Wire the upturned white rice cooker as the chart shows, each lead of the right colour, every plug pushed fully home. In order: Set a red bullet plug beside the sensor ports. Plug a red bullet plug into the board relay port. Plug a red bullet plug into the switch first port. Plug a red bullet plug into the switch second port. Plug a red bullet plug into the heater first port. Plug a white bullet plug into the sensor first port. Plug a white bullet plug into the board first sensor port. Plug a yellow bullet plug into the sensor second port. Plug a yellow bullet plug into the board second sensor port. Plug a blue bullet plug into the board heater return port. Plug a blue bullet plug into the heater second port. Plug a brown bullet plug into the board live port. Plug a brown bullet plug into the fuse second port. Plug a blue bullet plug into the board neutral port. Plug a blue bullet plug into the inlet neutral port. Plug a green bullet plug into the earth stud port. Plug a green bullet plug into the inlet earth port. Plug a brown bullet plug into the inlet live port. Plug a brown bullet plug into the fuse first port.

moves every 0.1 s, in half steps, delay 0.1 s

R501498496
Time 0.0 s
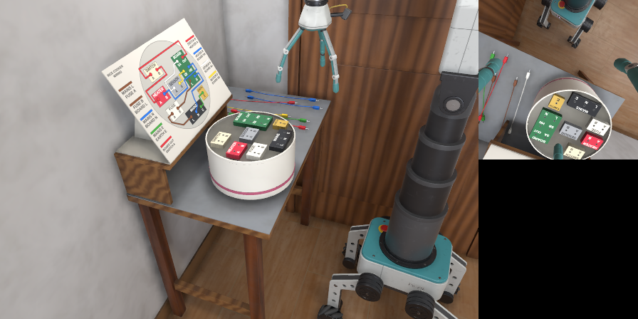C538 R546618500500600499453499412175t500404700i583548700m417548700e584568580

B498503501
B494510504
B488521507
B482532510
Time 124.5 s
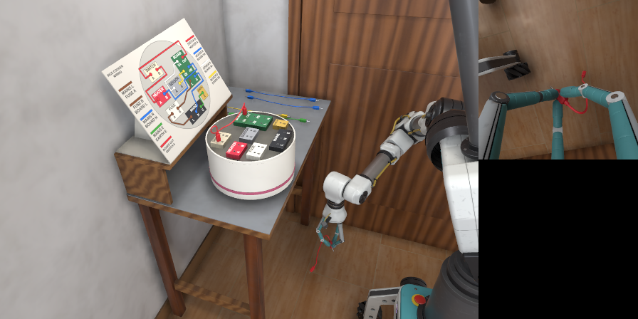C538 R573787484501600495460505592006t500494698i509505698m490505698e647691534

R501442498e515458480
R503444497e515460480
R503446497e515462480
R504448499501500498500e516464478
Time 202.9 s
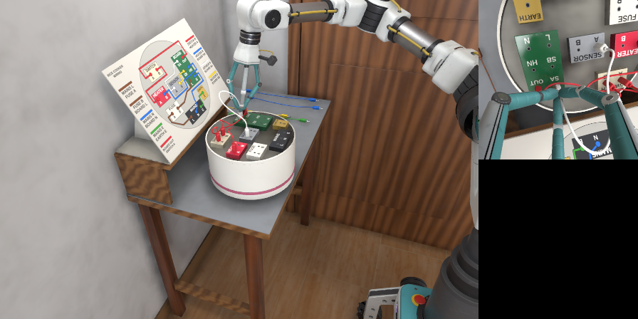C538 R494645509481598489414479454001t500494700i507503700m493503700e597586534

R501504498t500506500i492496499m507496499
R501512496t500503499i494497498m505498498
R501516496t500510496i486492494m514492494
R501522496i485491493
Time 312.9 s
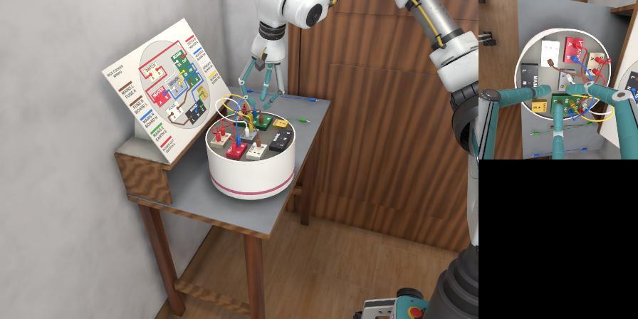C538 R509621476485597520432475569026t500481699i517510699m483510699e599549505

R517490656522430497500e569556578
R520502659527424494500e569572582
R521506657532418494500e565588583
R519508656534416493500e564588574
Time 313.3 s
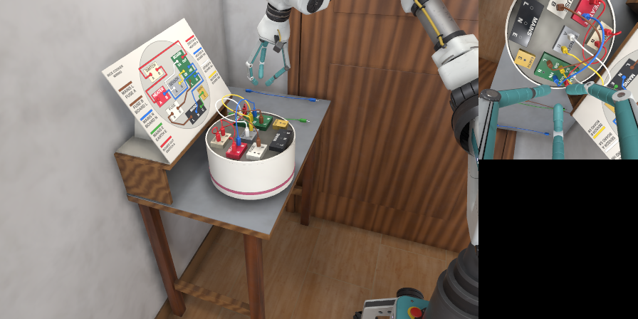C538 R511619503478595524411470534026t500481699i517510699m483510699e610558518

R518510654537412489500e569582563
R519510652542410489500e569570551
R515516651545408486500e566568543
R513526650549408485500e563570538
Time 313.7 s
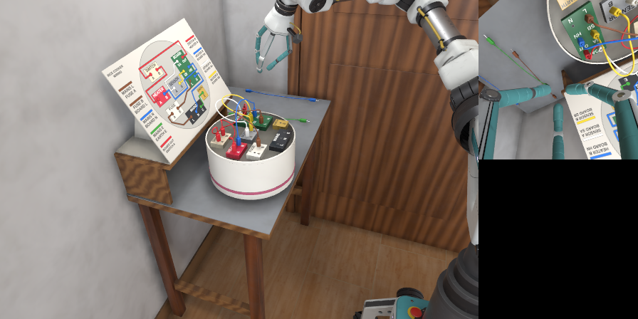C538 R514620530469590530405474480026t500481699i517510699m483510699e621571529

R508546646552408484500e558574534
R507564642554410482500e561576531
R506574639557410481500e552582528
R506580639560412478500e549588525
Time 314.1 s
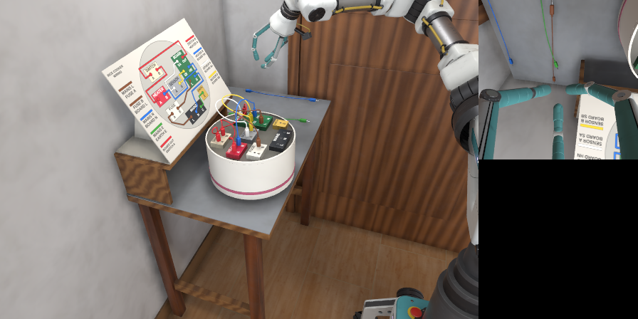C538 R514628555460584536428496431026t500481699i517510699m483510699e631582535

R504582639561416476500e544578519
R503582636563420477500
R504580632563422477500
R507584629563426477500t500497500i502501500m497502500
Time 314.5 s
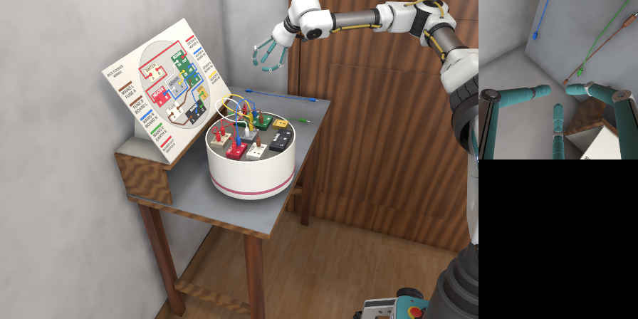C538 R513641579452577542470530410026t500481699i517510699m483510699e639595538

R504586632563430475500t500491500i507504500m493504500
R501586633561436476500t500489500i509505500m491505500e499548504
R499584635559442476500
R499586635556446477500t500497500
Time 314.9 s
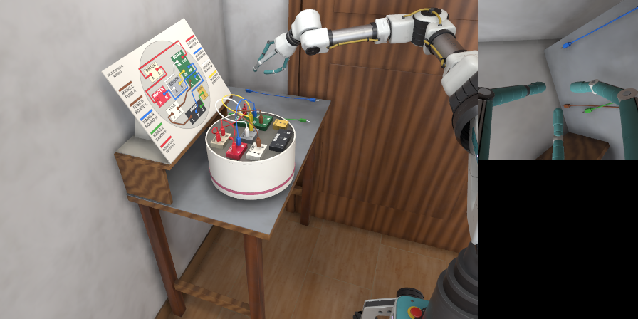C538 R513655601445569547511561422044t500471700i524514699m476514700e642602539

R493586635553452480500
R487588626548456482500e426532500
R483594600541464484500
R481596568534474488500
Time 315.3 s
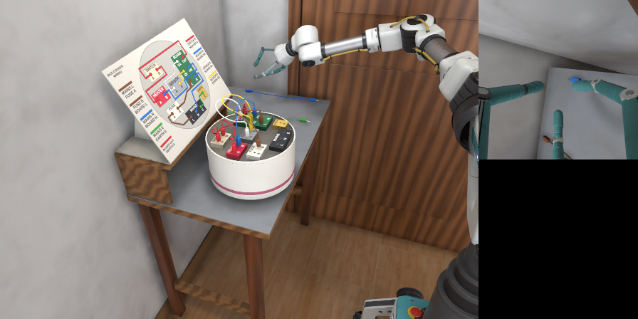C538 R510669623440563550539577450048t500469700i526515699m474515699e635607539

R501504503500500500500
R497502497
hold
hold
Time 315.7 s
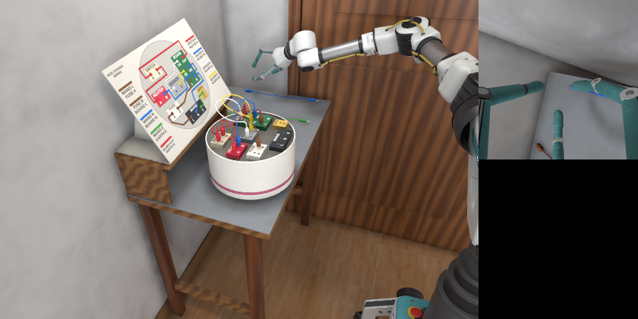C538 R510671625441561553540579454048t500469700i526515699m474515699e632609539

hold
hold
R496508494497494497500
R491520495498492493500
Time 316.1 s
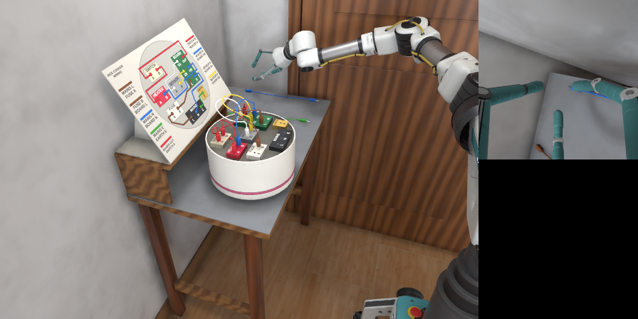C538 R510671625441561553540579454048t500469700i526515699m474515699e632609539

R484536499503490486500
R479546499504488480500e441514495
R477544499508488477500
R480542497508490477500
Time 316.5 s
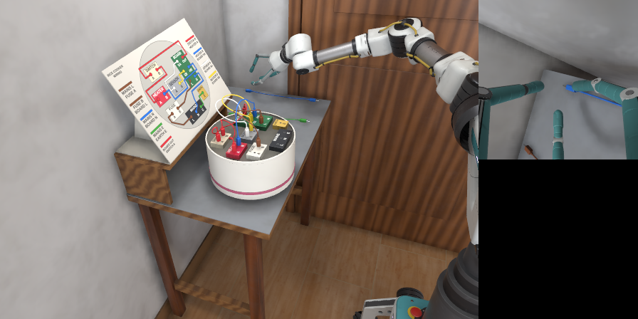C538 R507676626443563552546577457048t500469700i526515699m474515699e627609539

R484534499506492483500
R490524499504496487500
R496514499
hold
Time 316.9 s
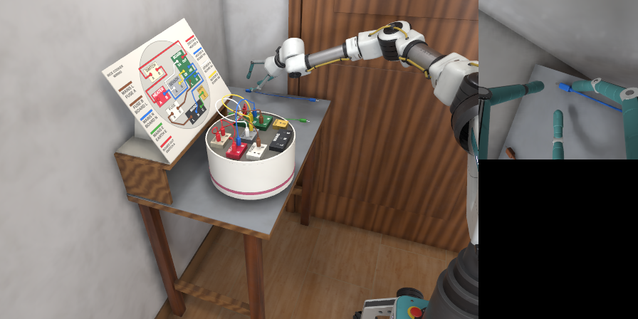C538 R504684626448568552557573462048t500469700i526515699m474515699e619611538

R501500496
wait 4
R502494494
hold
hold
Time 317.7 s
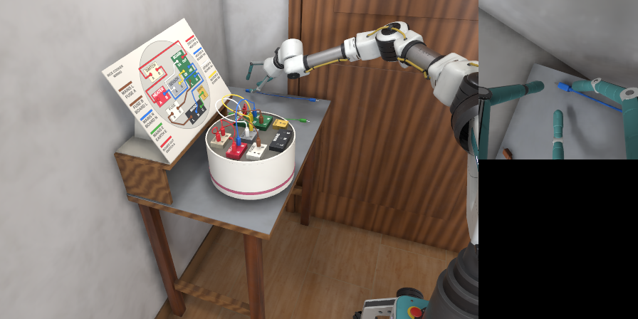C538 R504684626449568552558572462048t500469700i526515699m474515699e618611538

R502496494
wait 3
R497502501502500501500t500506500i495498500m505497500
R491510508503500499500t500511500i491495500m510494500
R484520516503500497500t500507500i495497500m505497500
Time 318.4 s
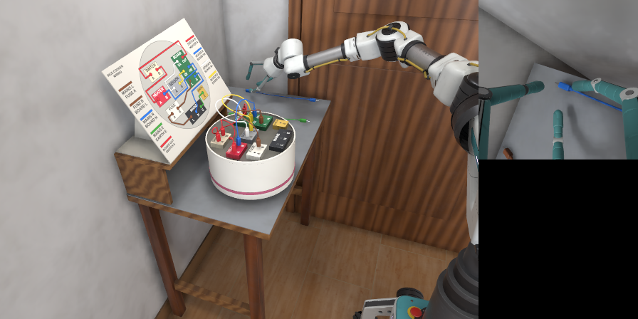C538 R504684626448568552558572462045t500471700i525514699m475514699e618611538

R478528520504502495500t500505499i494496499m506497499
R483530520t500502500i499499500m502499500
R487528513t500504500i496498500m504498500
R494522504t500501500i498499500m502499500
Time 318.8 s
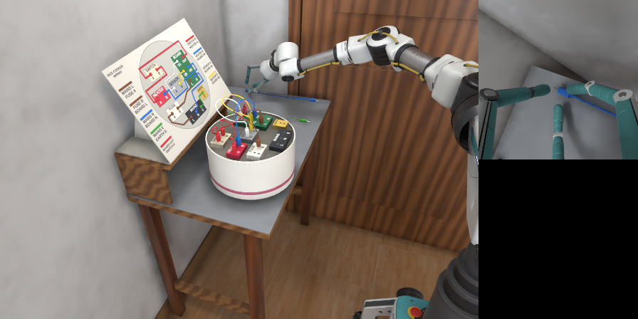C538 R501689630450568553559572463027t500480699i517510699m483510699e609614535

R498514499502500501500t500506498i492495497m508495497
R501510496t500504500i497499500m503498500
R502506494i498499501m502499501
Rt500502501i504503502m497502502
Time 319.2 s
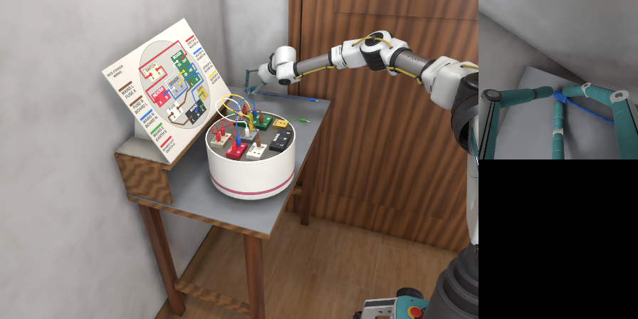C538 R500693632450568554559572463014t500486698i512506698m489506698e606617534

Rt500504501
Rt500502499i496498499m504498499
Rt500506498i488493497m510494497
Rt500509496i483490494m516491494
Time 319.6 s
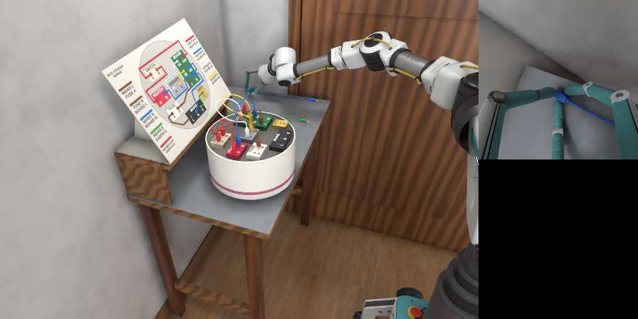C538 R499693632450568554559572464015t500489699i514508699m488507699e605617534

Ri486493495
R504494493
R504488493t500503499m514496495
R506470487
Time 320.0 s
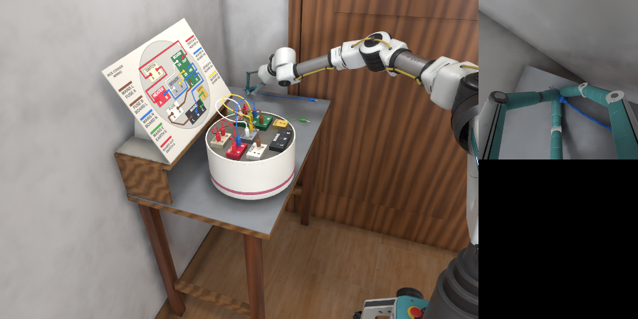C538 R499694631450568554559572464005t500495697i510504698m490502699e605617534

R506452483
R508432475
R509424473i486496495
R508440477e517472506
